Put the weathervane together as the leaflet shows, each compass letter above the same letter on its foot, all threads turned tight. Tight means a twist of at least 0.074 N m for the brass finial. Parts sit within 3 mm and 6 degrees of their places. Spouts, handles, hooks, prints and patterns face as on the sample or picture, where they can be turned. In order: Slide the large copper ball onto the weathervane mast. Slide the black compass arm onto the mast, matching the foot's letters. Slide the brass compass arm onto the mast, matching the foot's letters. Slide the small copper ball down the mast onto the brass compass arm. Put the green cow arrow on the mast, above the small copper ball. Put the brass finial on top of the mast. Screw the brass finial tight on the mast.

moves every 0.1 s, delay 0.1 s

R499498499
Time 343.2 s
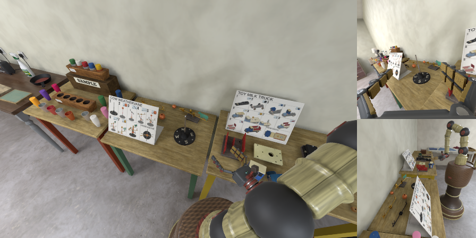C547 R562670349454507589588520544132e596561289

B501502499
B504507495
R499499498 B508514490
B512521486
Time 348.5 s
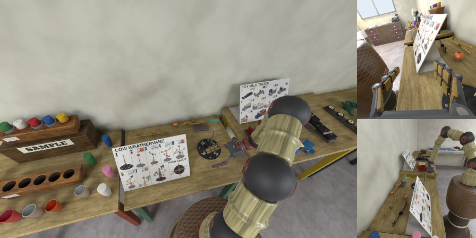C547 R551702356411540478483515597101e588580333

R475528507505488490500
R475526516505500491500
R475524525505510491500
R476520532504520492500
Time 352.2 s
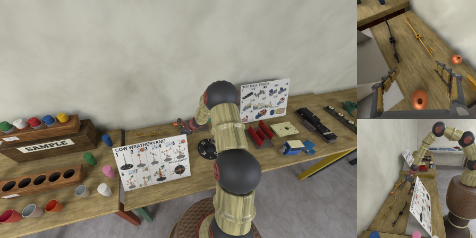C547 R498719412445581519533500594101e539573344

R513494500500508499500
R524491500500515499500
R533489500500522499500
R537490496500527500500
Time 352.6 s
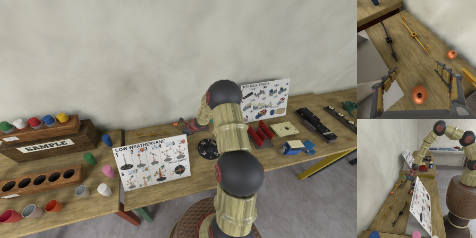C547 R504717412448582525544500590101e541570341

R536494492500529500500
R527503486500527499500
R516510483500523499500
R507514484499516499500
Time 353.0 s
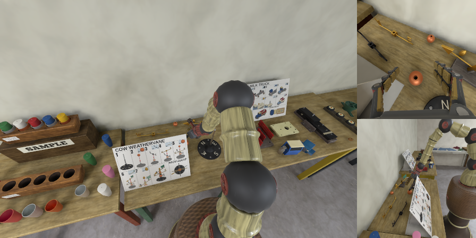C547 R517716410461581543575500566101e543566332

R503513488499510499500
R500509494500505499500
R499506496500502500500
R500501499
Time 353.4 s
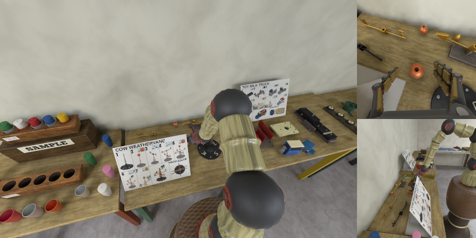C547 R519721405470582548585500553101e541569327

hold
hold
hold
hold
R500504500
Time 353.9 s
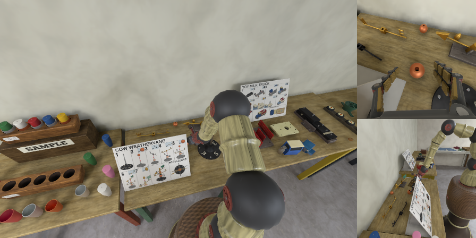C547 R519722405470582548585500552101e541570327

R499510501
R499518502
R499520502501500500500
R500518500
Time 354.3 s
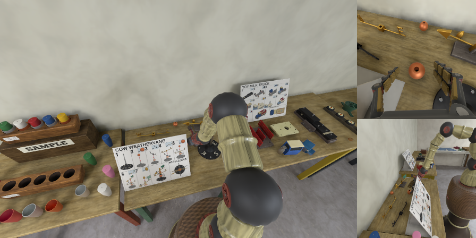C547 R519728406470582548585500553101e541574330

R500511499501500500460
R500506499501501500460
R500504499500501500460
hold
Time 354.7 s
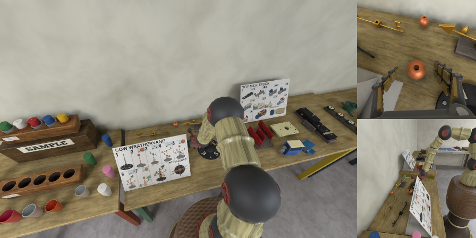C547 R519733406470582549586500552101e540580332

hold
R500499499500500500460
R500498498500500500460
R500498498500500500461
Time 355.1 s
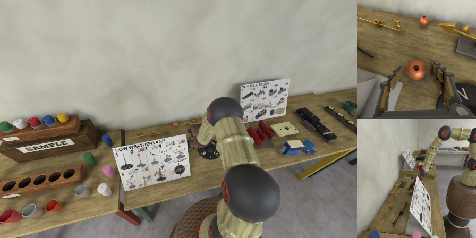C547 R519733406470582549586500552077e540580332

hold
hold
hold
hold
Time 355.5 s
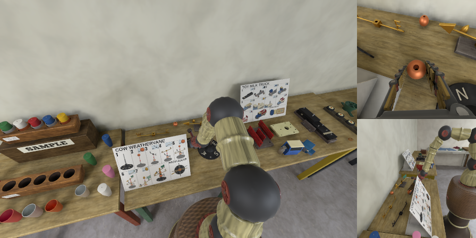C547 R519733406470582549586500552053e540580332

R501491500
R501483501
R505473508500498500500
R510468516500496499500
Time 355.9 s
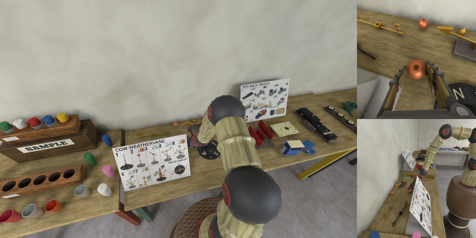C547 R519729406470582549585500552052e540577331

R518464531499494499500
R525463541498492499500
R532460543498492499500
R536457536499494499500
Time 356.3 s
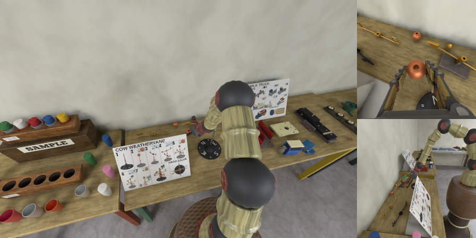C547 R528715420467583544580500560052e546568335

R536452519500499499500
R535448501501503500500
R532446483501507500500
R530447472501510500500
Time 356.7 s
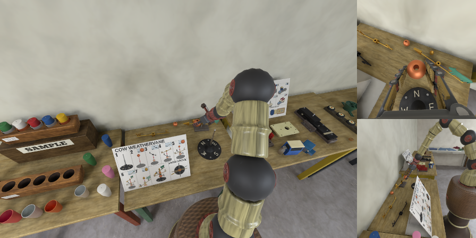C547 R542696425467584544580500560052e553557332

R527451464501512500500
R524456463501512501500
R521463466501509501500
R518470472500506501500
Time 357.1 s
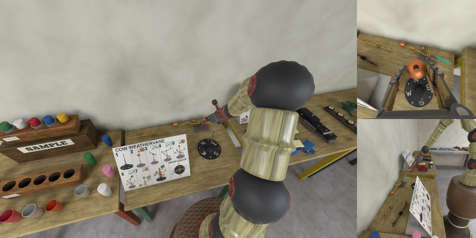C547 R554675410475582551589500545052e554539308

R512479480500504500500
R508486486500503500500
R504491491
R503493494500501500500
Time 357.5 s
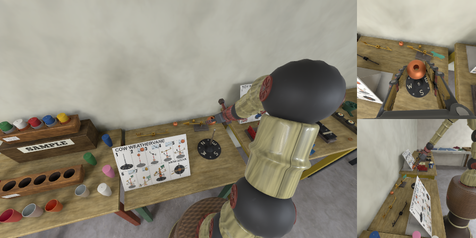C547 R558669404477582552591500541052e553536300

hold
hold
R499499498
hold
hold
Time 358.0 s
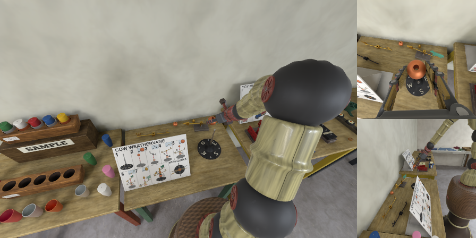C547 R559668403477582552592500540052e553535298

hold
hold
R499498498
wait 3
R502499493
R506499488
R510501483
R512502481
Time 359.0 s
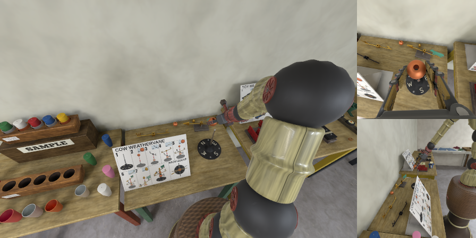C547 R560668401477582552592500540052e553534297

R509504485
R504506491499500501500
R501506496
R500507498
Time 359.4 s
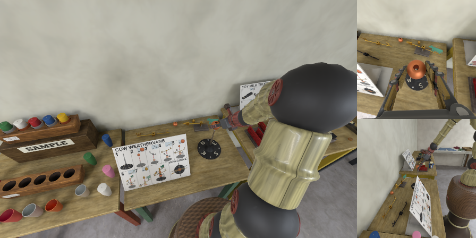C547 R563671396476582552592501540052e555535296

R500513498
R499522498
R499533498
R499539499
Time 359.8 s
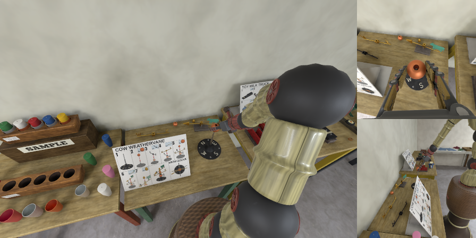C547 R564677395476582552592501540052e557537300

R500537498
R500529498
R499522498
R499520498e504514516
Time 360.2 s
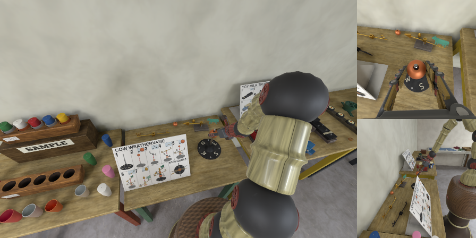C547 R563692395476582552591501540052e560546308

R499525498e506517520
R500532498
R499537499
R500536498
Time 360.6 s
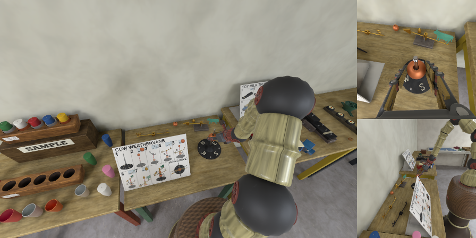C547 R563703395476582552592501540052e563553315

R499529498
R499520498501500499518
R499511498
R499506498
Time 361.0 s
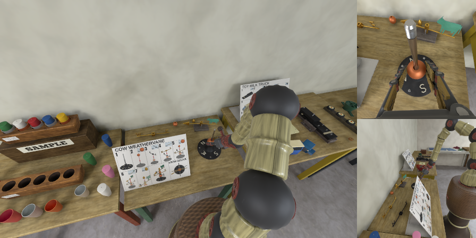C547 R563717395476582552591501540052e565564322

hold
hold
hold
hold
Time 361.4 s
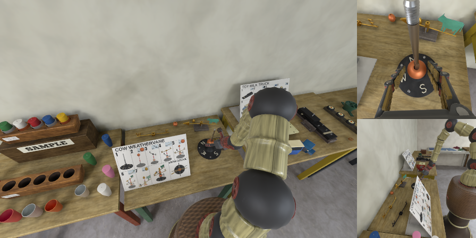C547 R563718395476582553591500540070e566565322

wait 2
R502492495
R504485490
R506474482
R506468475500498500500
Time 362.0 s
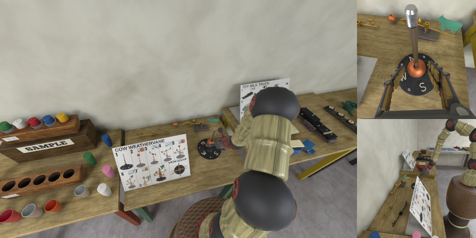C547 R564716393476582552592500540070e566562320

R501470466499495500500
R492478462498490499473
R478489469498485499500
R466497482498481499500
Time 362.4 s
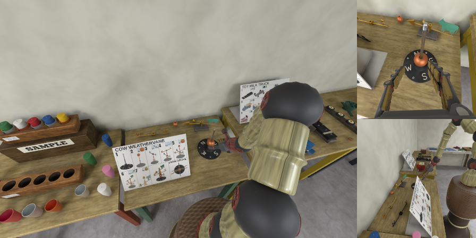C547 R564705381474582550589500546070e564552309

R454505499498477499500
R446509513499475499500
R443511522499475500500
R443512526500475500500
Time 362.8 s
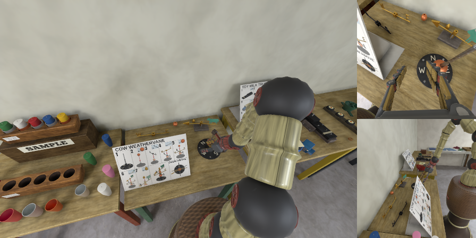C547 R547706380462584538571500571057e560552315

R444512528500476500500
R443511530500477500500
R443511530500478500500
R442510530501478500500
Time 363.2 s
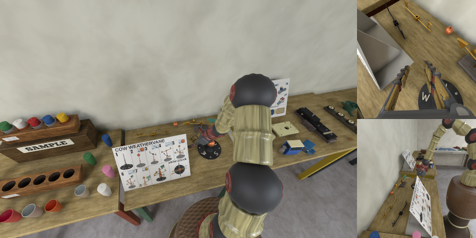C547 R524712392452585522542501591043e551559330

R441508526501479500500
R438504521501482499500
R436500509501487498500
R434496498501492497500
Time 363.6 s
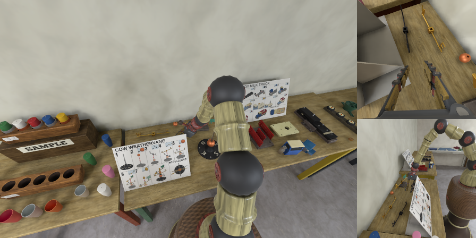C547 R501716403449586507514501599043e538568341

R433496490501495496500
R432498488501497496500
R434504488500498497500
R439510490500498498500
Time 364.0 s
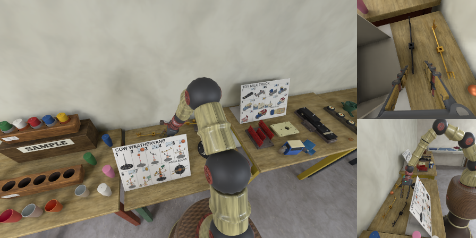C547 R474716402454589502505500600043e521569341

R451516492500498498500
R463519495
R478519496500499500500
R489515498
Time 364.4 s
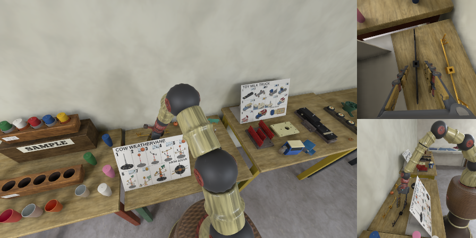C547 R451723399458591500502500600043e506576342

R497510499
R500506499
hold
hold
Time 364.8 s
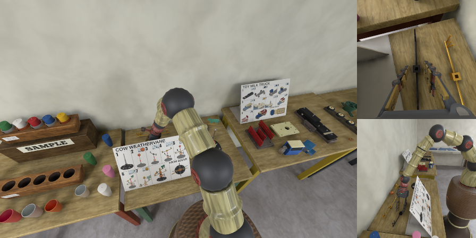C547 R449728398458591500502500600043e504579343

hold
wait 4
R503498500
hold
hold
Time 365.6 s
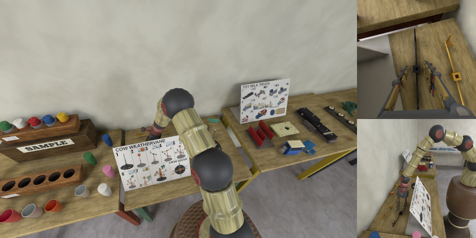C547 R449728399457590501502500600043e504579343

hold
R501503499
R501509499
R501511499
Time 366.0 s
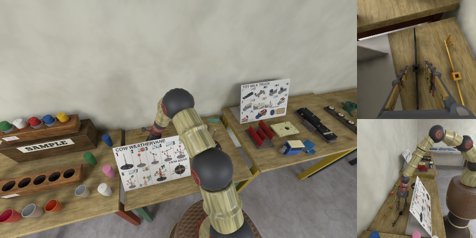C547 R449729399457590500502500600043e504580343

R501509499501500500471
R501506499
R501504498
R501501499
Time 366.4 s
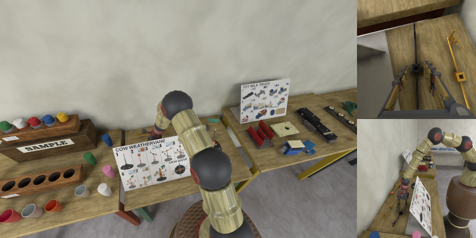C547 R449733399458591501502500600043e503583345

hold
hold
hold
hold
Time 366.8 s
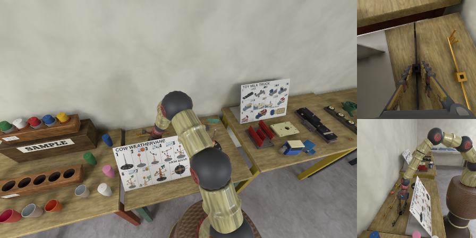C547 R449734399458591501502500600025e503583345

hold
hold
R501491499
R503482499
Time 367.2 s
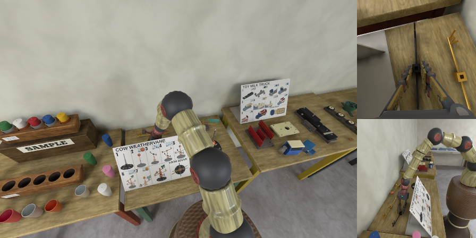C547 R449734399458591501502500600025e503583345

R510469501
R520461502500501500500
R534455506500503501500
R546454508499504502500
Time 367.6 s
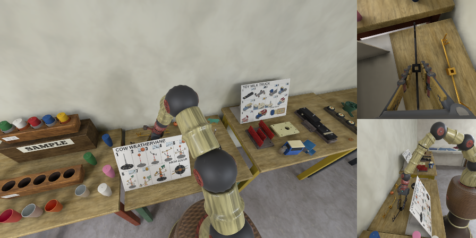C547 R455721399457590502503499600025e507575341

R554456510499504502500
R556459511500504501500
R558464512500504501500
R560467512500505501500
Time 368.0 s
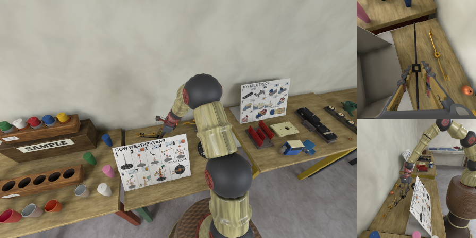C547 R475704403455589505509499600025e521562336

R561468509499506501500
R561466505500508500500
R559462498500509500500
R556459492500511499500
